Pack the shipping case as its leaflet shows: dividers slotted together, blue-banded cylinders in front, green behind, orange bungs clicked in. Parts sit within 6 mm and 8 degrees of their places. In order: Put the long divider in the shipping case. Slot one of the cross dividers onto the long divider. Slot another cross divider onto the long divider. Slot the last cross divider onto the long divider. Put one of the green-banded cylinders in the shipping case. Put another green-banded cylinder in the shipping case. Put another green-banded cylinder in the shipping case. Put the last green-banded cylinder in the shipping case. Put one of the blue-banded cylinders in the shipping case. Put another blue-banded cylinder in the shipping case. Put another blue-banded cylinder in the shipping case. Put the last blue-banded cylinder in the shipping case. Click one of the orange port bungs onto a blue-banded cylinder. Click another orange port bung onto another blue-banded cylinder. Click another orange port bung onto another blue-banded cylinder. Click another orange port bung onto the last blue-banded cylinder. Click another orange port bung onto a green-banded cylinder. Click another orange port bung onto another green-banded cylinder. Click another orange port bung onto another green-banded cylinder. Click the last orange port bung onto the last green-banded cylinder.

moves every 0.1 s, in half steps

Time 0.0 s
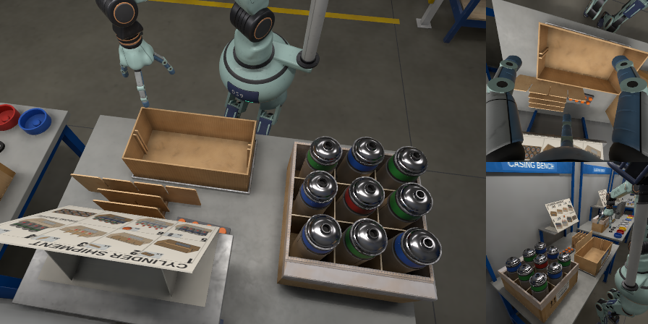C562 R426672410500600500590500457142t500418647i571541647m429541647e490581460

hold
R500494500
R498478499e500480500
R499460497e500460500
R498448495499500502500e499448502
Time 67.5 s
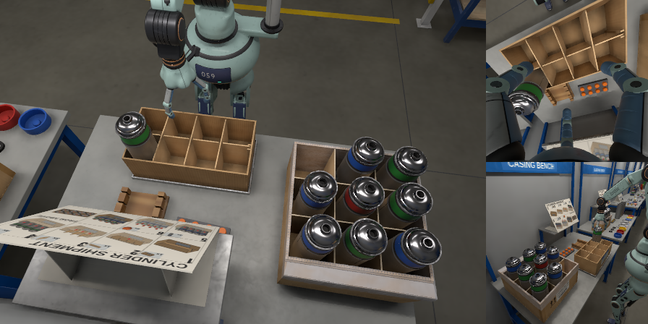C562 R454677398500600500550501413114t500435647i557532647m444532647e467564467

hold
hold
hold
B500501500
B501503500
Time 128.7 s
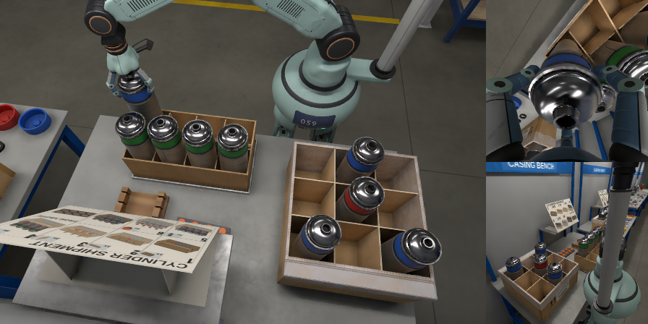C562 R412683416500600500511500401090t500445647i546526647m454526647e495596426

R502588501
R502570501
R502548501i470483493m532482492
R503528499
R503518499
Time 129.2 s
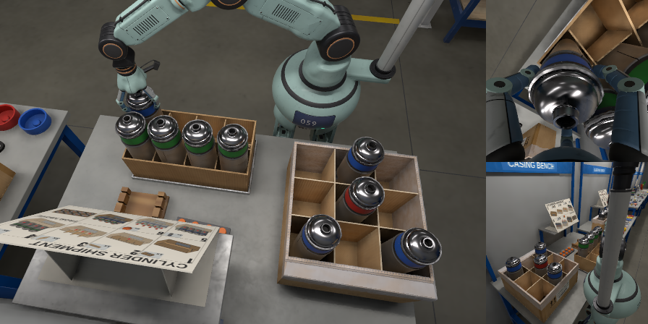C562 R412703416500600500511500401090t500445647i546525647m454526647e490603425

R502504501
R502500501
hold
Ri469485493
R500508500t500515499i476489496m524487496
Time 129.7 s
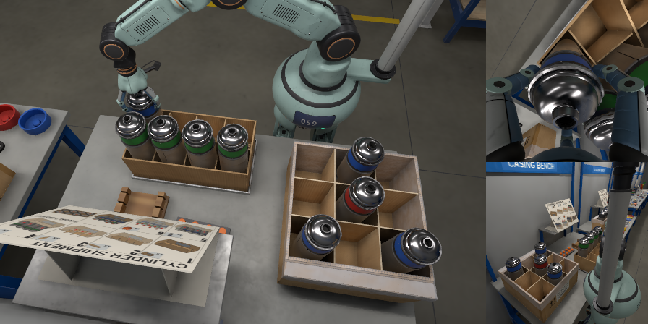C562 R412703416500600500511500401091t500445647i546525647m455526647e490603425

R500506500t500505500i492496500m508495500
R500504500t500499500i501500500m499500500
R500504500t500497500i503502500m497502500
R500502500t500495500i504503500m496503500
R500500500t500489500i509507500m489507500
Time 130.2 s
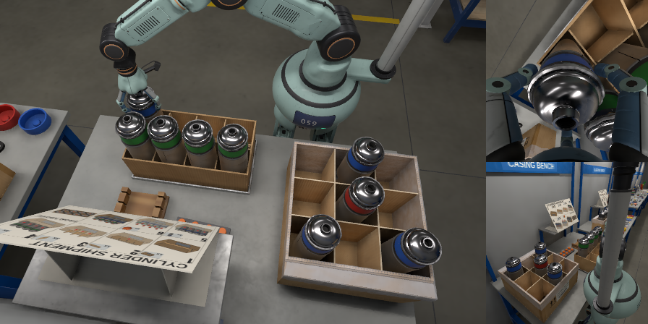C562 R412704416500600500511500401097t500442647i549526647m452527647e490603425

R500494500t500492500m491505500
R501478498t500496500i505505500m494504500
R501458498m499501500
R502436501t500501500
R506422496
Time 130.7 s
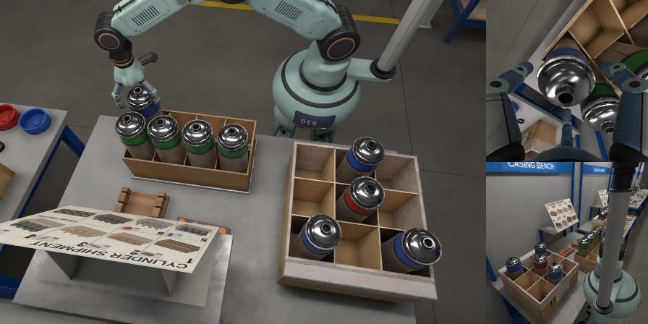C562 R412693416500600500511500401114t500435647i556533647m444533647e492599425

R530428477
R559448454
R583468434
R596482426
R605490426
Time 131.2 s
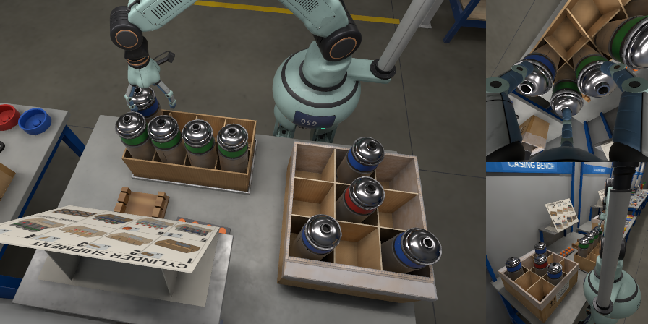C562 R432682401499600500511500401114t500435647i556533647m444533647e507584420

R609494432
R611494440499498497500
R614494444
R618496450
R621498456
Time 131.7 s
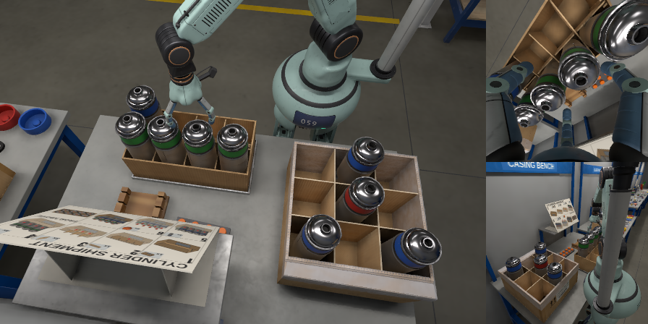C562 R463681386499600500512500401114t500435647i556533647m444533647e527571415

R621500461
R622500463499498497500
R624500464
R625500462
R623498462
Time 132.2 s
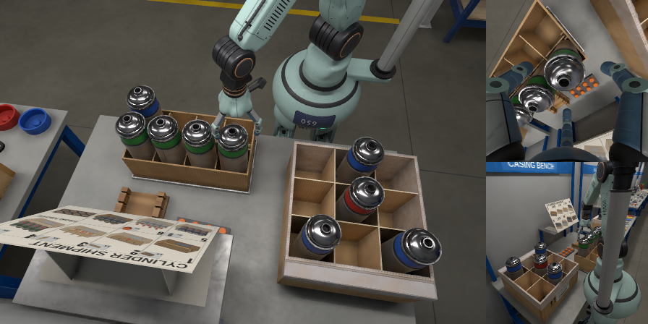C562 R497681376499600500513500401114t500435647i556533647m444533647e548564418

R622498463499498497500
R624500464
R622500463
R623500462
R622500463499498497500
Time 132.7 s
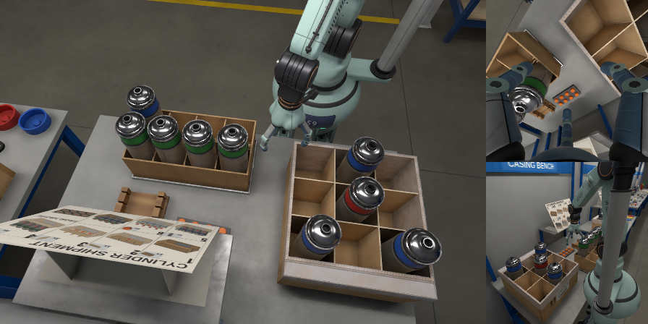C562 R527681368499600500513500401114t500435647i556533647m444533647e561560423

R625500467
R626498472
R627498480
R629500485
R629500494499498497500
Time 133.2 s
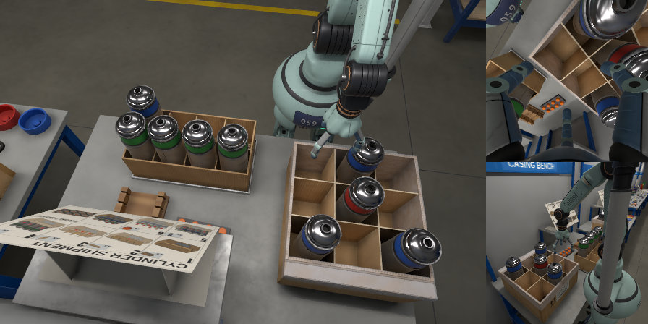C562 R561681362499600500514500401114t500435647i556533647m444533647e566560426

R628500500
R624500507
R613500508
R587500506
R562500502
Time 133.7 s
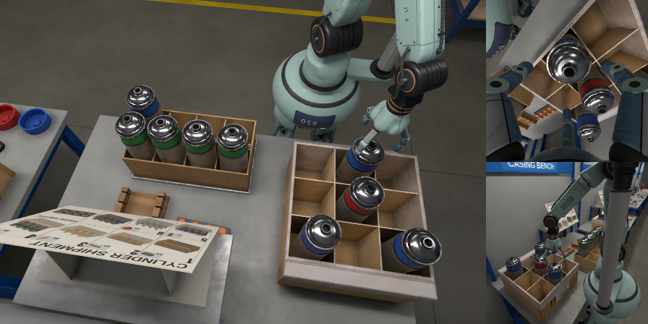C562 R593681364499600500515500401114t500435647i556533647m444533647e570560424

R531500500
R510500498
hold
hold
R500500500
hold
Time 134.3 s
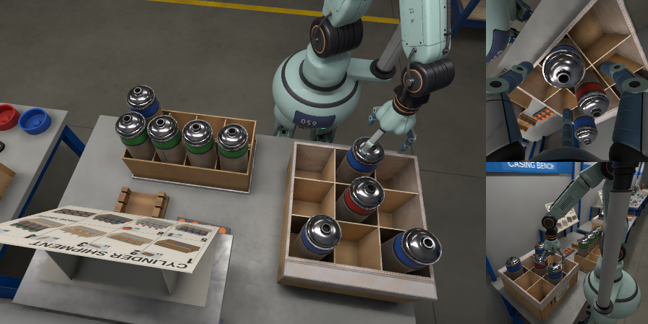C562 R595681364500600500515500401114t500435647i556533647m444533647e571560424

hold
hold
hold
R498500499
R498502499
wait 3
R497516501
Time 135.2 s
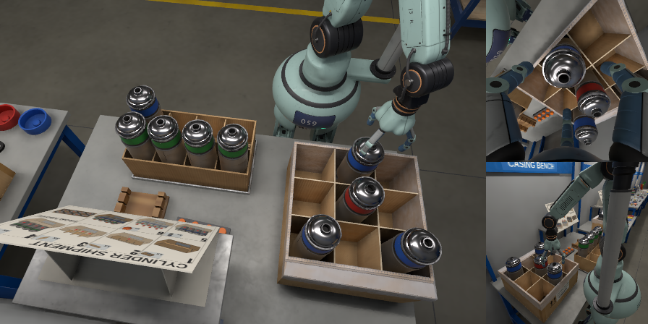C562 R595681364500600500515500401114t500435647i556533647m444533647e571560423

R494534504
R494550504501500503500
R495560504
R498564504
R500562500
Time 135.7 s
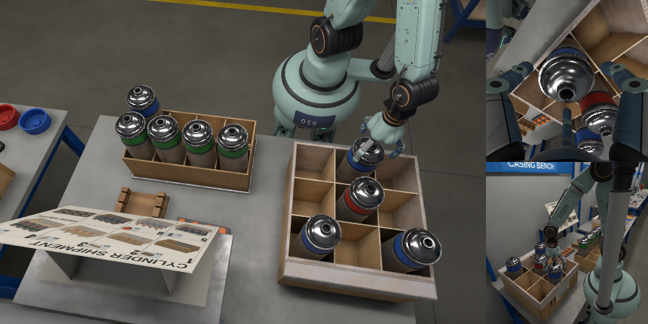C562 R594695365499600500515500401114t500435647i556533647m444533647e575563413

R500550500
R500538500
R500520500
hold
R499500502
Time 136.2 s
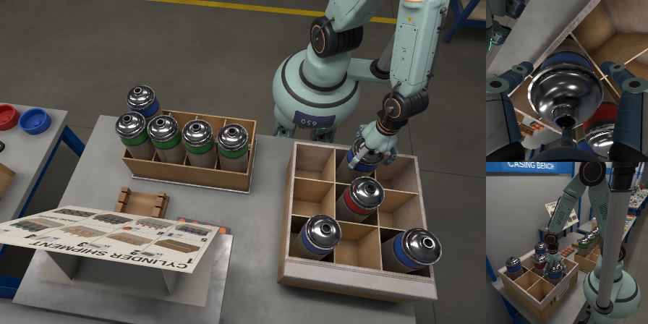C562 R594703364499600500515500401114t500435647i556533647m444533647e577566405

hold
hold
hold
Rt500512500i491495500m510494500
hold
Ri491495500m510494500
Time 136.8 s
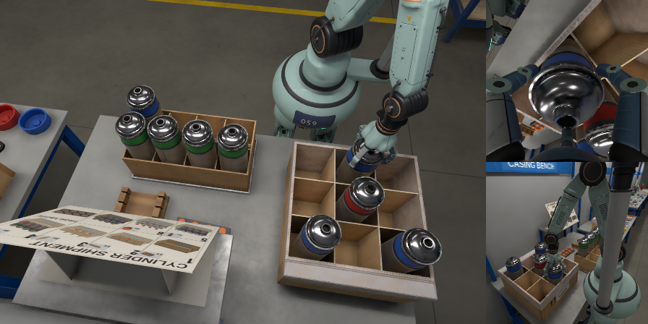C562 R594703365499600500515500401096t500445647i549529647m452528647e577566405

Rt500505500i491495500m509495500
Rt500497500i496497500m505497500
Rt500508500i484490498m517490498
Rt500519498i472484494m528484494
Rt500522497i469483493m531483492
hold
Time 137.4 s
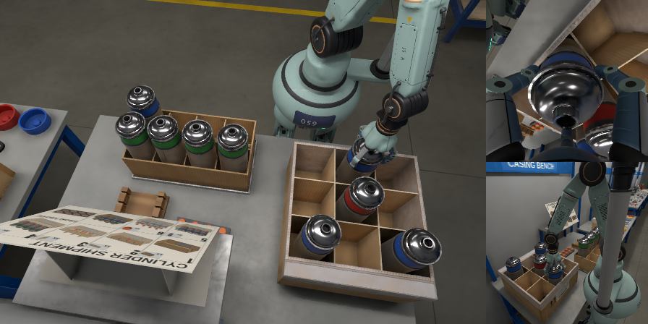C562 R594703364499600500515500401090t500446647i546526647m455526647e577566405

hold
R500500500t500520498
hold
R500490500
R500476500
R500450500
R500424500
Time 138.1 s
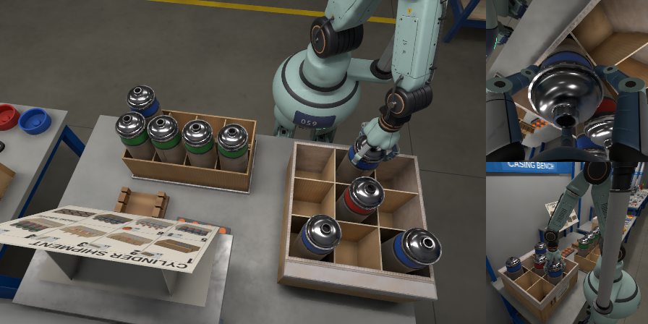C562 R594697364499600500515500401090t500446647i546526647m455525647e576564409

R499392502
R500370500i470483494m529483493
R500364500
R499368502
R500366500
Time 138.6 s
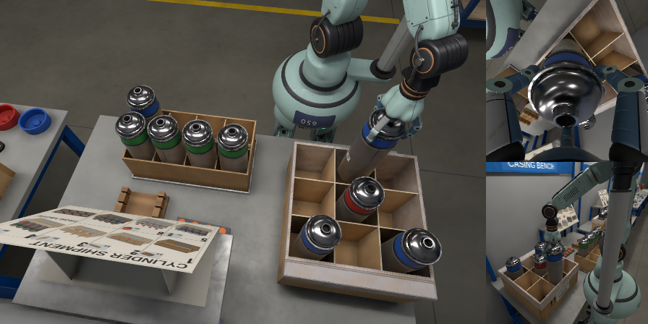C562 R594665365499600500515500401090t500445647i546526647m455525647e567559433

R497364501
R474378502
R432400506i471483493
R401420510
R392430510
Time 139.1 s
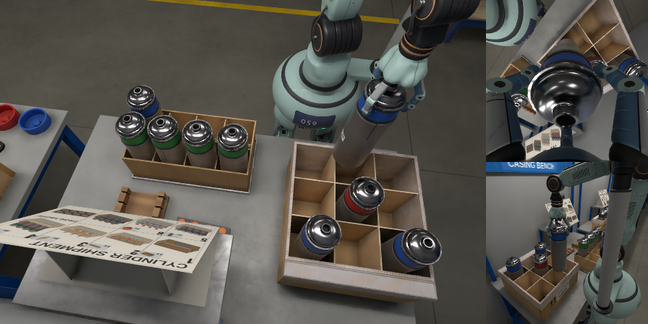C562 R578639366500600500515500401090t500445647i546526647m455525647e564559449

R390434509
R390436509501502503500
R392434510
R389430511
R388432513501502503500
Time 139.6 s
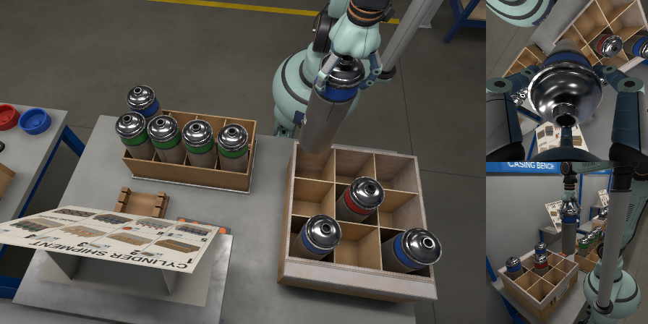C562 R549622369501600500514500401090t500445647i546526647m455525647e572560453

R388434513
R386442516
R384454521
R381466531i471482493m529483493
R381478540502502501500
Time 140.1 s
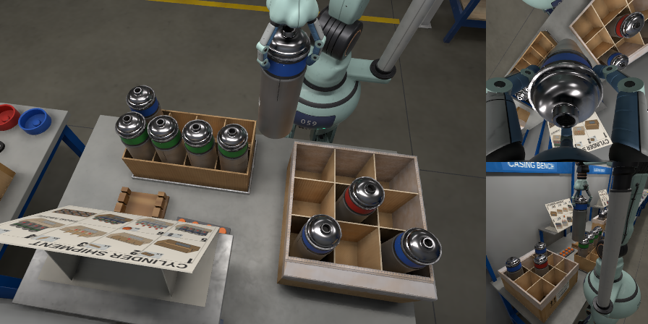C562 R517611375501600500514499401090t500445647i546525647m455525647e574559442

R385494549
R390510558
R395520565
R396526568501502503500
R399530570
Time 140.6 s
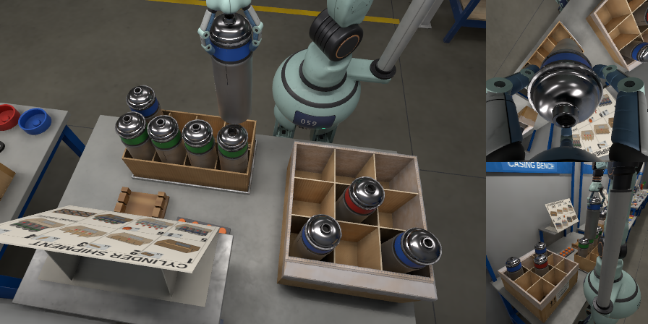C562 R489617391501600499513499401090t500445647i546525647m455524647e566559433

R399530570
R400532568
R401536566
R403546558501502503500
R407560549
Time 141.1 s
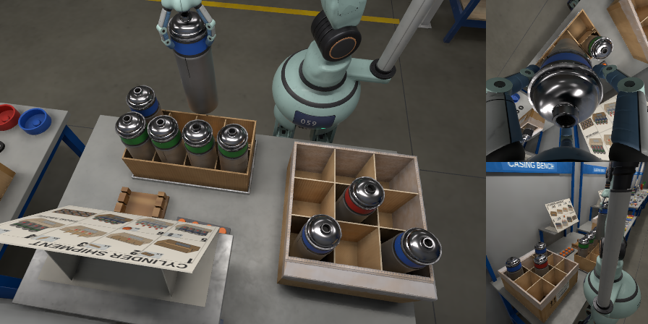C562 R462630409501600499512499401090t500445647i546525647m455524647e549561429

R412576536
R419588522i472482493m528482493
R430594509502502501500
R441594501
R454578497
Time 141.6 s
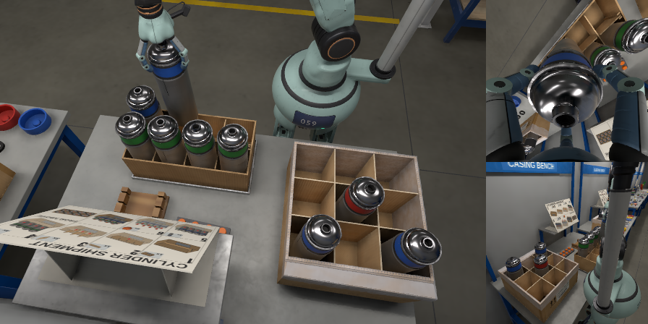C562 R443655413501600500511500401090t500445647i546525647m455524647e527569426

R469554495
R482528495i469484493m531484492
R495508497
hold
hold
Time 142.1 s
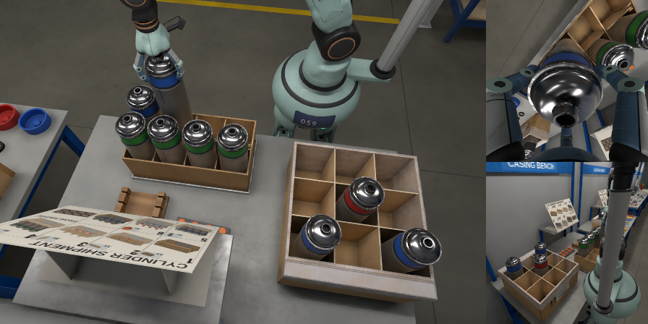C562 R440662412501600500511500401090t500445647i546525647m455524647e521573425

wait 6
R502490501
hold
hold
R499490502
R495492502499500497500
R492494503
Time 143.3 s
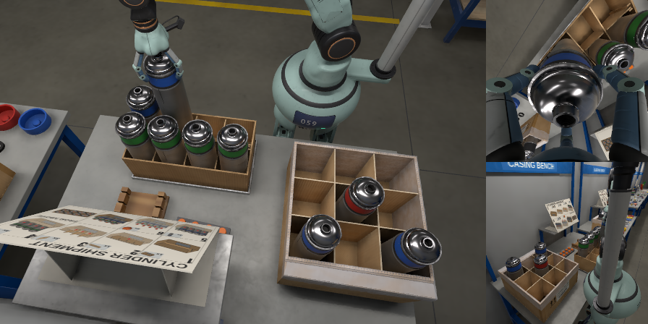C562 R439662412502600500511500401090t500445647i546525647m455524647e520573426

R490496502499500497500
R492494503500500496500
R492494503498500495500
R492496503
R492498503499500497500
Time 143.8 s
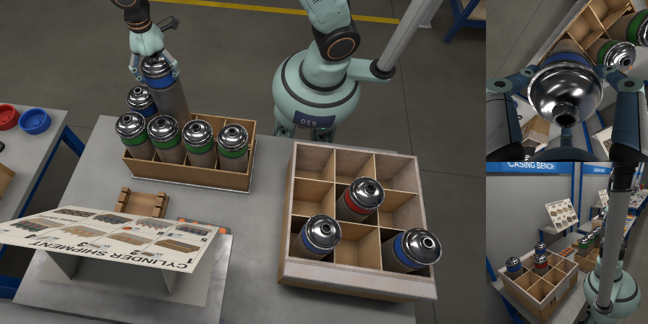C562 R436663413505600499511498401090t500445647i546525647m455524647e516576426

R495500502
R497500501
R502498501
R507498499499500502500
R512498499501500503500
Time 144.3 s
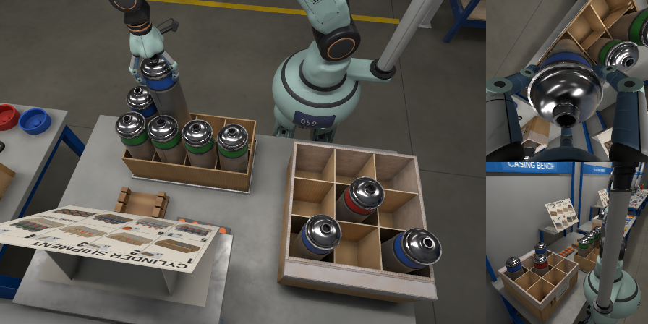C562 R436665413505600498511498401090t500445647i546525647m455524647e515576426

R513498497501500503500
R513500497501500503500
R512500499501500503500i470483492m530483492
R497490501499500497500
hold
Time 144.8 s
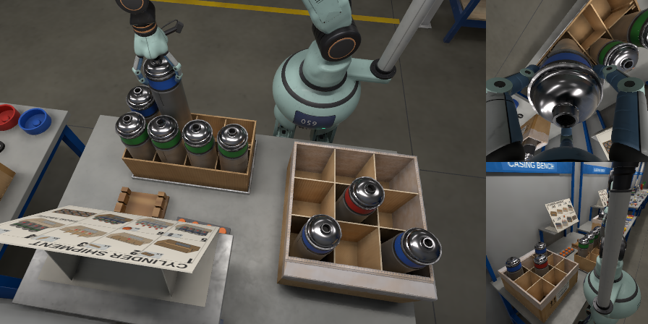C562 R437665413502600499511499401090t500445647i546525647m455524647e518575425

hold
hold
hold
hold
R500478500
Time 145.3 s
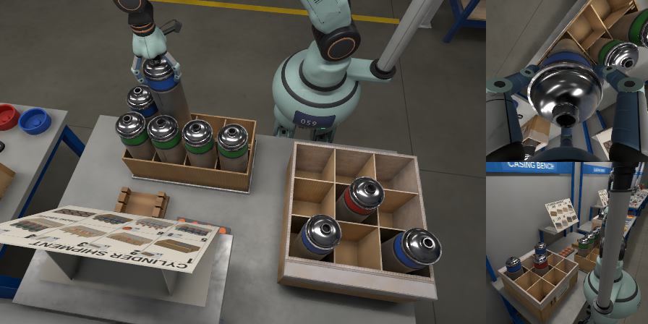C562 R437665413503600499511499401090t500445647i546525647m455524647e517575425

R500466500
R502470501
hold
R502490501
hold
